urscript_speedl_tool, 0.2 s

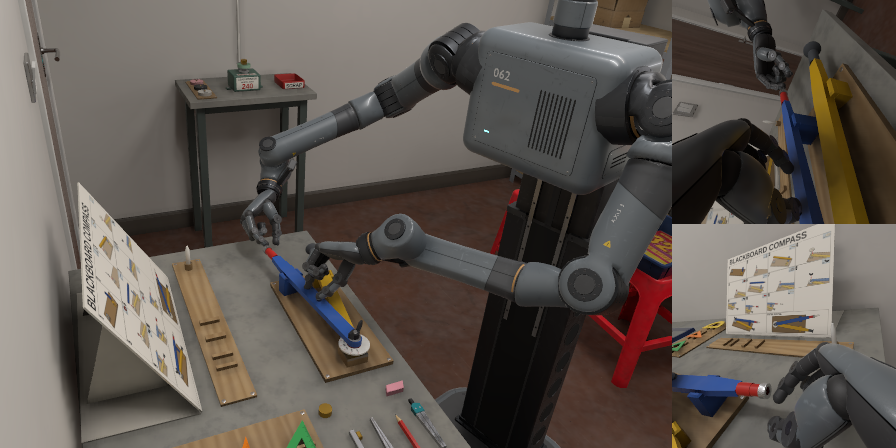R -120 737 1202, 42 64 -64, -84 0 -55, 5, tips 17 31 122, 25 61 123, 6 44 70, -13 40 62. L -3 712 986, -53 78 -34, 68 14 -72, 14, tips 16 -26 124, 26 -70 126, 6 -43 75, -13 -40 66. Camera 791, 3 49 87, 100 -6 0

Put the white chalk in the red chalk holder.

speedl(in_tool([-0.004, 0.024, -0.078, -0.02, -0.27, -0.20]), a=5) # right
rq_move(228) # right
set_thumb([-0.005, -0.030, 0.005]) # right
set_index([-0.001, 0.030, 0.007]) # right
set_middle([0.000, 0.000, 0.033]) # right
set_ring([0.000, 0.000, 0.028]) # right
speedl(in_tool([0.002, -0.002, -0.001, 0.00, 0.00, 0.02]), a=5) # left
rq_move(213) # left
set_thumb([0.005, 0.001, 0.000]) # left
set_index([0.000, 0.000, 0.000]) # left
set_middle([0.000, 0.000, 0.000]) # left
set_ring([0.000, 0.000, 0.000]) # left
